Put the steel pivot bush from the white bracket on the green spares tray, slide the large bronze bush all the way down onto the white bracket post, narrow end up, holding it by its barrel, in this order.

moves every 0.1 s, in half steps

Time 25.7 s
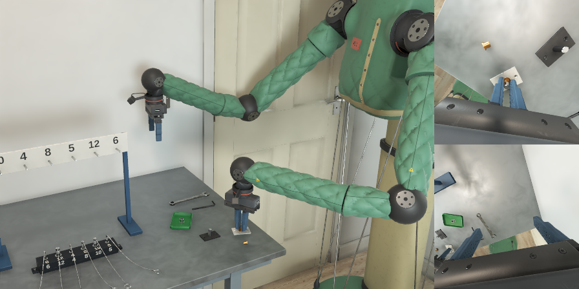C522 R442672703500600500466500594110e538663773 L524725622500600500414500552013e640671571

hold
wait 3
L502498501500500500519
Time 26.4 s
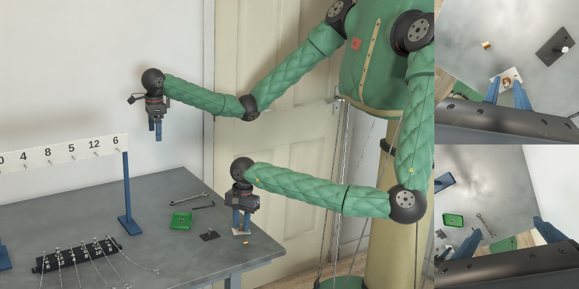C522 R442672703500600500466500594110e538663773 L523726622500600500414500551032e640671571

hold
hold
L502490501
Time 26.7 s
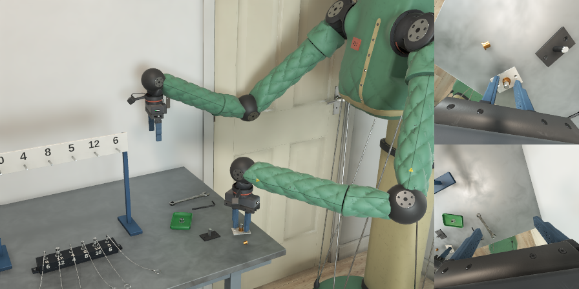C522 R442672703500600500466500594110e538663773 L523726622500600500414500551032e640671571

L502482501
L503468499
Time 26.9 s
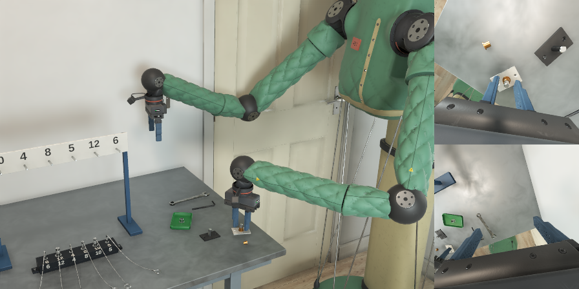C522 R442672703500600500466500594110e538663773 L523724622500600500414500552032e640671571

L503452499
L502430501
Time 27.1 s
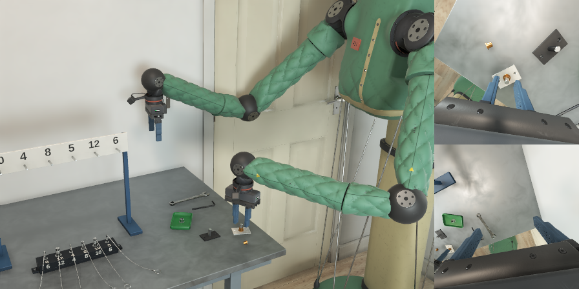C522 R442672703500600500466500594110e538663773 L524719622500600500414500551032e639670570

L502416501
L502422501
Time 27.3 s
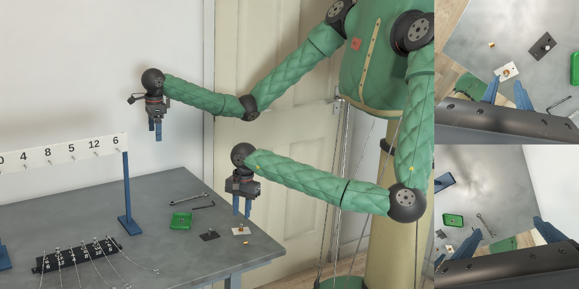C522 R442672703500600500466500594110e538663773 L523711622499600500414499552032e638668568

L502444501
L502468501
